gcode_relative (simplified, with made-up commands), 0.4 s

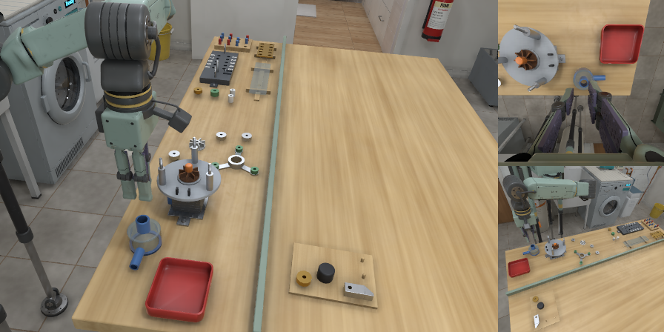R 552 -334 988, 0 0 -100, -27 -96 0, 25. Camera 617 -852 1413, 17 78 -60, 98 -16 6

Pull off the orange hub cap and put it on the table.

G91 G1 X47.2 Y56.4 Z55.9
